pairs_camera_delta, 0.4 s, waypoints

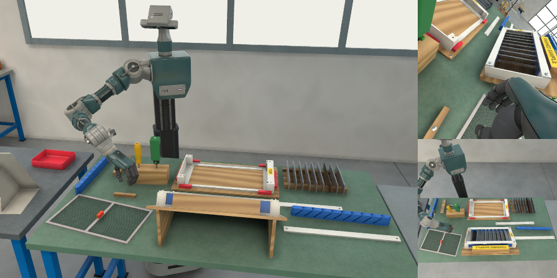R -342 170 1495, -3 91 40, 98 10 -15, 34, tips 15 22 125, 21 71 125, 4 72 125, -12 72 122, -28 74 109. Base. Camera 926, 0 -90 -43

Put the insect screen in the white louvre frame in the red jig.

position x=-88 y=+49 z=-44 rotation rx=+1.8 ry=+7.7 rz=+2.0 grip=+1 thumb thumb_x=+0 thumb_y=-1 thumb_z=+0 index index_x=+0 index_y=+1 index_z=+0 middle middle_x=+0 middle_y=+0 middle_z=+0 ring ring_x=+0 ring_y=-1 ring_z=+0 little little_x=+0 little_y=-1 little_z=+0 | base forward=+0 left=+0 turn_left=+0.0
